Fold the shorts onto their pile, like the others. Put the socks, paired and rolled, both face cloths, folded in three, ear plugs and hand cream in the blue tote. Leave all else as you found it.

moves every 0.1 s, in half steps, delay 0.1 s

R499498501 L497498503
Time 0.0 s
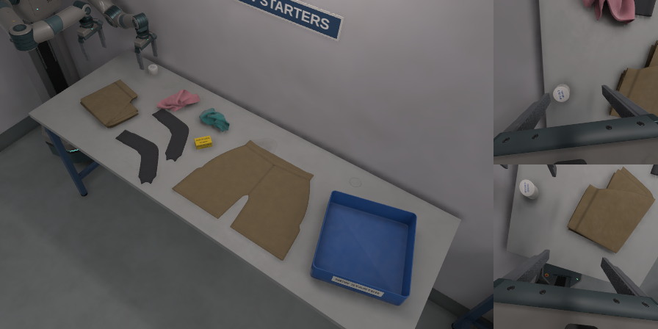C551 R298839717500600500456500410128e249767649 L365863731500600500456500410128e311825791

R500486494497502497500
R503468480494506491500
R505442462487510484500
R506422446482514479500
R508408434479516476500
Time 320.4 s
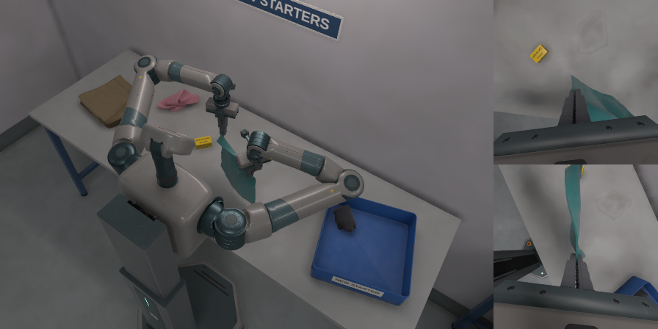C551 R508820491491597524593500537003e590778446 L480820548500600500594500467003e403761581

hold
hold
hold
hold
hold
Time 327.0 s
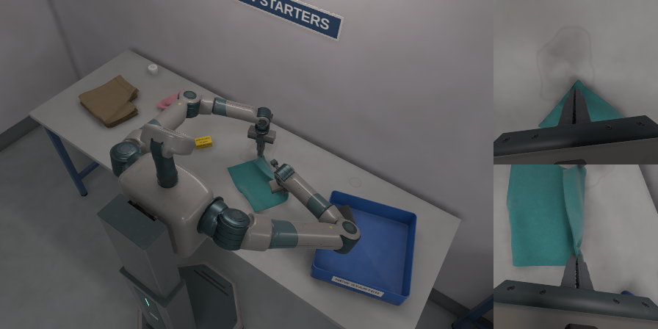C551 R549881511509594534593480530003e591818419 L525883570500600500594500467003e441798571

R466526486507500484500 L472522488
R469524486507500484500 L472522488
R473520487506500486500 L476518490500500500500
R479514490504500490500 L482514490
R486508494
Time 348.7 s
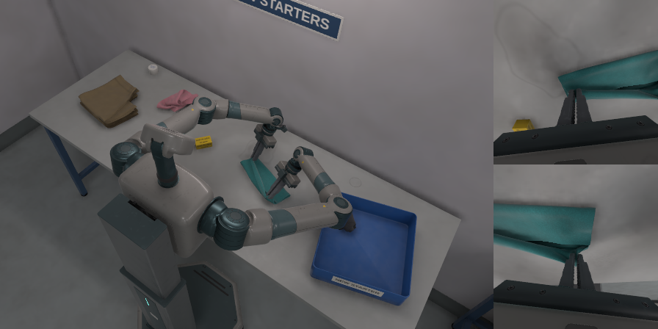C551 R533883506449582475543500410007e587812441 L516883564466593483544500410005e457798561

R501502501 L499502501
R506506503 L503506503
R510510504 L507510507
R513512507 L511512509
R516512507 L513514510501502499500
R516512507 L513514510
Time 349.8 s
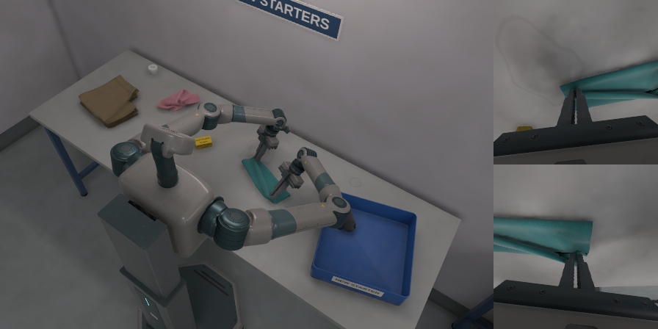C551 R538887508448582475543500410007e586814443 L520887566466593483543499410006e463802556

hold
hold
R500498494500500500528 L496498504501500501530
R503498489 L493498510
R504498484 L490498513
R504498484 L489498511
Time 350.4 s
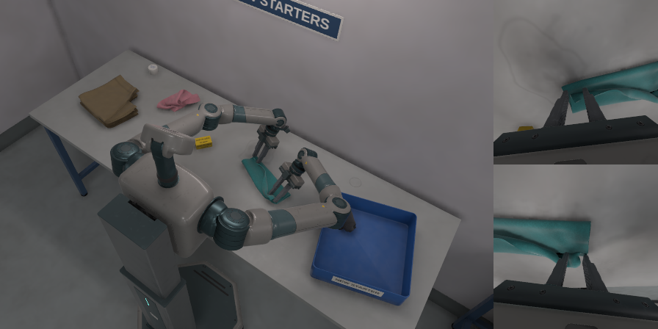C551 R538887508448582475543500410035e586814442 L520888567466593484543500410036e464802555

R503498489 L490498510
hold
hold
hold
hold
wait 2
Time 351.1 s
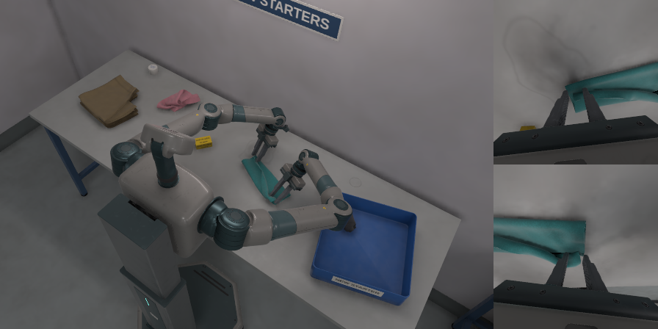C551 R539887506448582475543500410035e587814440 L519888569466593484543500410036e463802556

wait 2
R501486501e501486510 L497486500
R506472503e503480511 L500474500500500497500
R508456506500500497500 L500458500501500496500
R508448506501500493500 L500450500503500494500
R504452504507500482500 L497452497504500490500
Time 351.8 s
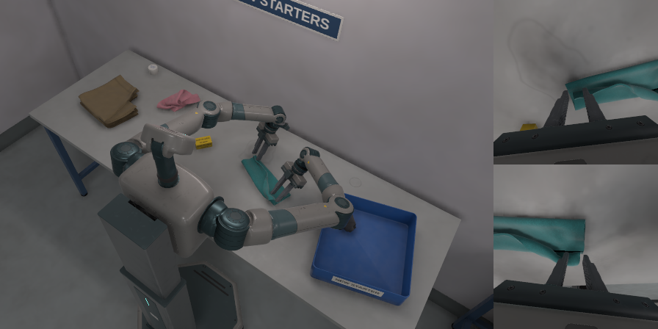C551 R540883507448582475543500410035e588811440 L520884569467593484543500410036e462800557

R500460503513500473500 L492458494507500484500
R490468501517500466500 L485466487509500480500
R483472500517500463500 L478470480510500479500e430468552
R473476498517500463500 L469474471507500479500
R466480497517500463500 L462478467507498479500
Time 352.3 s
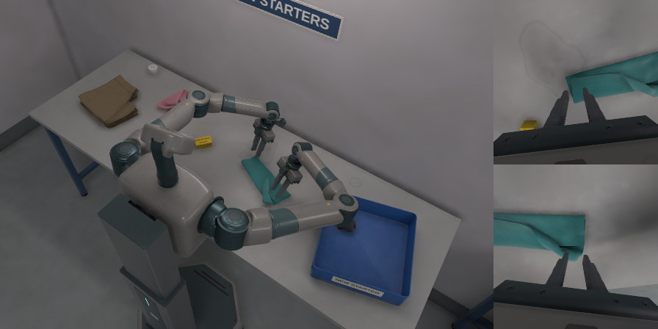C551 R539876507466593483543500410035e590803439 L518876567478597491543501410036e451793566

R459486493517500463500 L456484464507498479500
R453488493517498466500 L454488461507500482500
R456492493513498473500 L458492466506500483500
R465494493510500482500 L466494471503500489500
R479496496506500489500 L479496481501500493500
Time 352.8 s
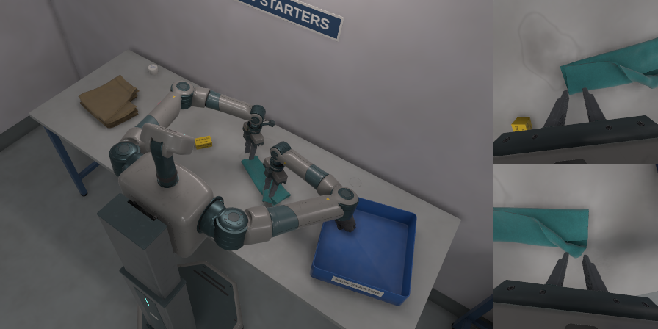C551 R532874506489599494544500410035e590799442 L510874560491600496543500410036e435789575

hold
hold
hold
hold
hold
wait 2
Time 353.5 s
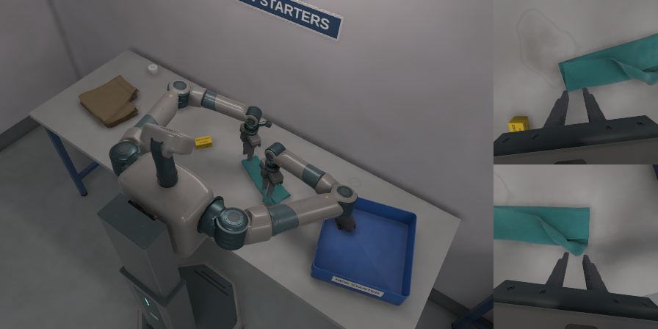C551 R530873506492600496544500410035e590798444 L508874559493600496543500410036e431789577

L500500500
hold
L500500500
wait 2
R486502500499500501500
R472508503499500501503
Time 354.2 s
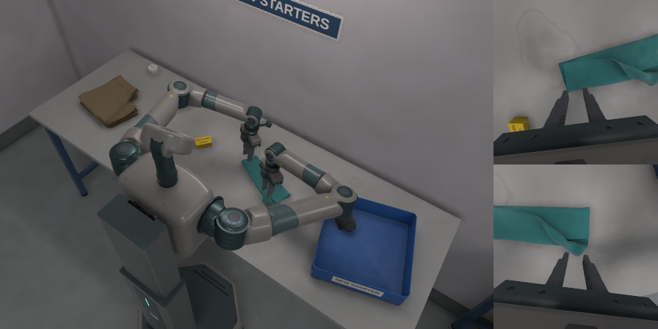C551 R530873506492600496544500410035e590799444 L509874559493600496543500410036e431789576

R456516507499500504500
R448524509499500504500
R446532508497500506500
R449542508497500506500
R460550505
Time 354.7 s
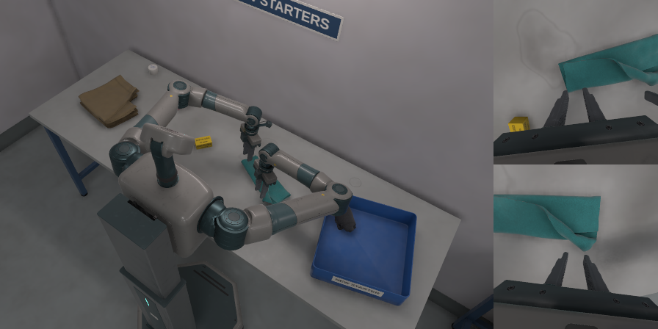C551 R521878507489599494544499410038e587802449 L509874559493600496543500410036e431789576

R472556503
R483550500500502503500
R492540500
R496524499501500501500
hold
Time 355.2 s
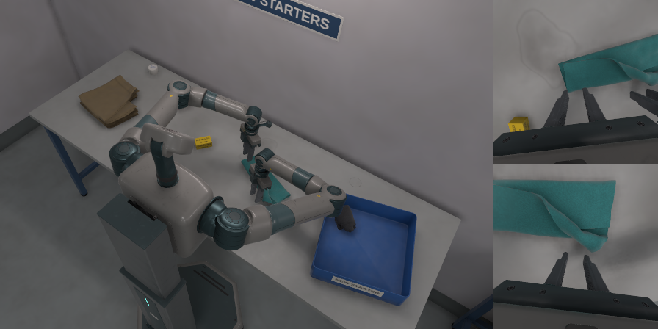C551 R517888508487599493543499410038e583809451 L509874559493600496543500410036e431789576

hold
hold
hold
R508498500
R520498503
R532496507
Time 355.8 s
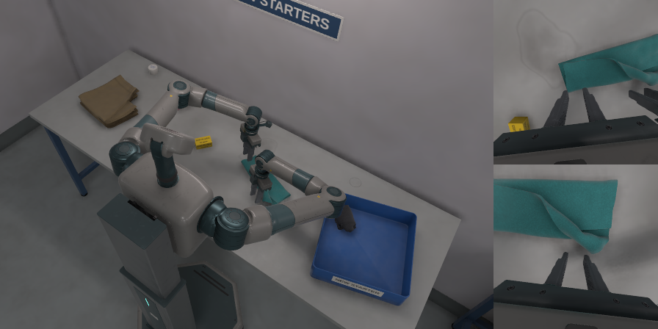C551 R517889508487599494543500410038e583810451 L508874559493600496543500410036e431789576

R541496510
R547496510
R549498510
R549498510
R548498512
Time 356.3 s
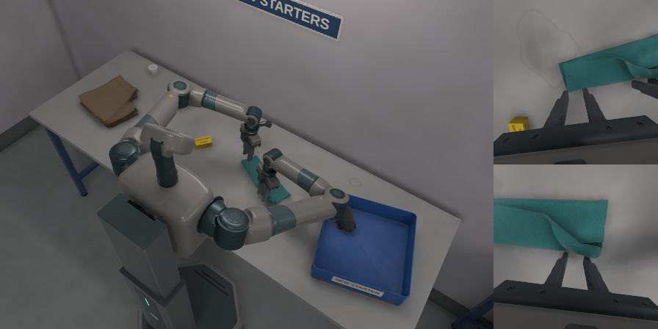C551 R526889510487599494543500410038e585809448 L509874559493600496543500410036e431789576

R549498513
R549498513e507486493
R549498513
R549498513
R549500513
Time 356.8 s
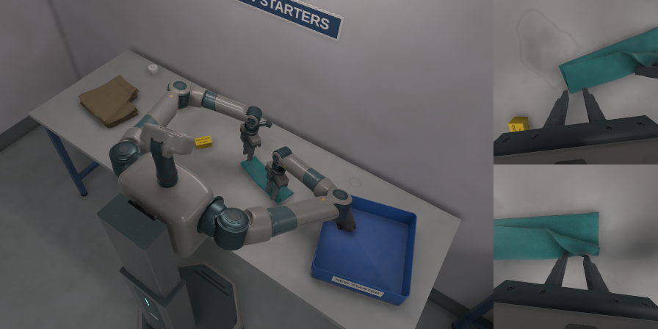C551 R537889513487599494543500410038e587806445 L509874559493600496543500410036e431789576

R549500513
R548498515
R548496515
R548496517
R548496517
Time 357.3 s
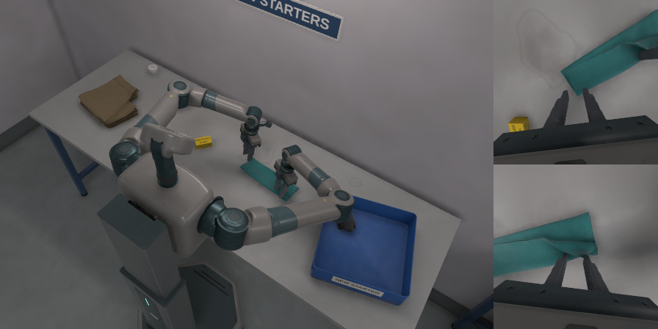C551 R547889516487599494543500410038e588805444 L509874559493600496543500410036e431789576

R548494517
R547490516
R544482516
R538474516
R527464510
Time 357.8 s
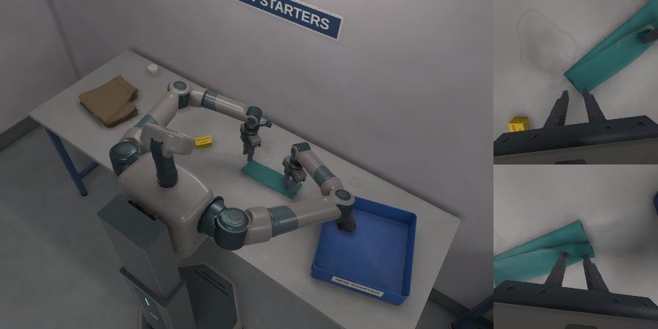C551 R557887520487599494543500410038e589804443 L509874559493600496543500410036e431789576

R511458503
R496452496
R483452491
R475454488
R469458486
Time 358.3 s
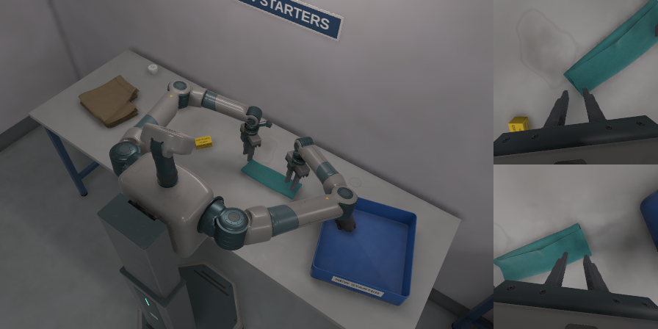C551 R558879520487599494543500410038e590799443 L509874559493600496543500410036e431789576

R472466486
R477474489
R486486491
hold
R494496497
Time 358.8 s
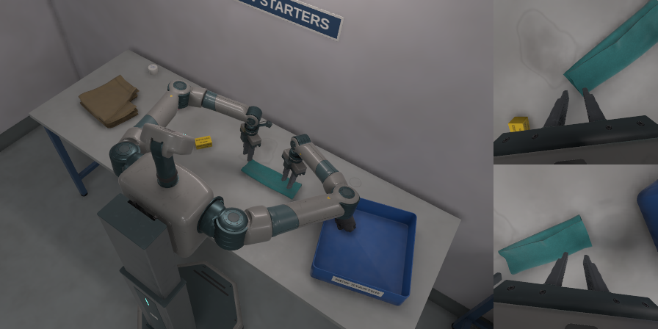C551 R553873518487599494543500410038e591797442 L509874559493600496543500410036e431789576

hold
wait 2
R504500501501492499503 L501498496501492499500
R511500506503484494504 L507500493501482499504
R518504510504472493500 L513504487503472497500
R524508513506464492500 L514508486504464496500e514506494
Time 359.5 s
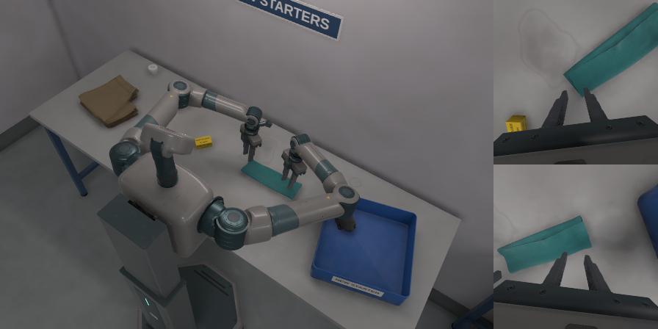C551 R554873518489599494548500412042e590797442 L509874559494600497548500412040e431789576

R525514514507460490500 L516512485504460496500e514504494
R524518513509458492503 L516516487504458496505e511510494
R520520511509458492500 L514518489504458493500e507516496
R517524511507458490500 L511522492504458493500e507518496
R513530510507462490500 L507528493503460494500e504522496
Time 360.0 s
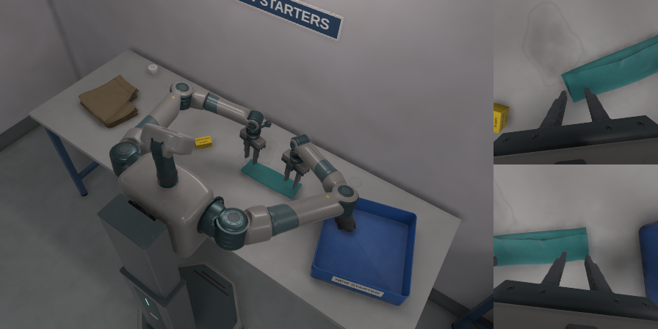C551 R559877521496600497570501429045e590797443 L513877556497600498570501429045e433791576

R508534509506466492500 L507534496504466496500
R507542507506476494500 L503542497503476497500
R503546506 L503546497
R503544503 L501544499
R500534503 L500534500
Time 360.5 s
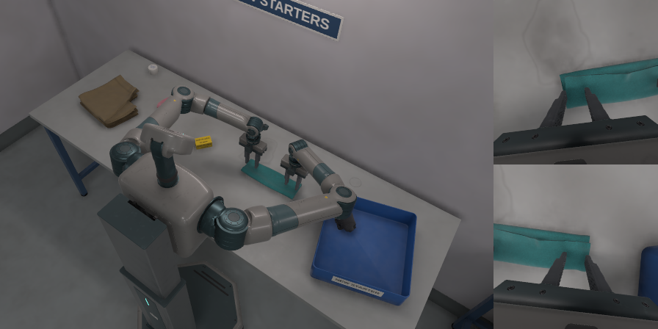C551 R561885523500600500583500444045e589800444 L514885555500600500583500444045e434795575

L500520500
hold
R499500499
hold
hold
R499500499
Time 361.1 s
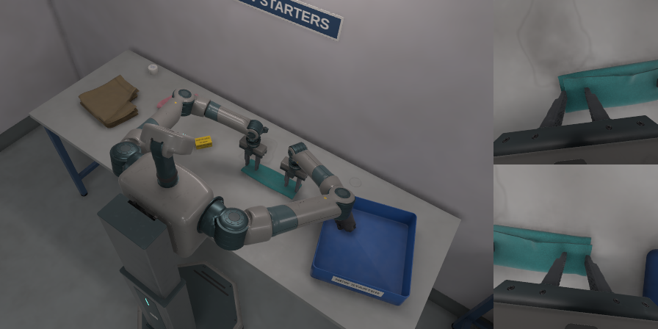C551 R562889523500600500583500444045e589802444 L515889555500600500583500444045e434798574

R499502499 L499502499
R499504499 L499504499
R499506499 L496506499
R497506500 L497506500
R497508500 L497506500
R497508500 L499506499
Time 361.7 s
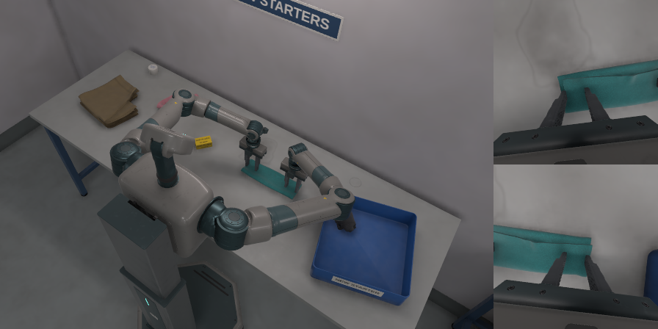C551 R562890523500600500583500444045e588803444 L514890555500600500583500444045e434799574

hold
hold
R499504499 L497502500
L497504500
hold
R497504497
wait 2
R497504500499500501496 L499504499500500500496
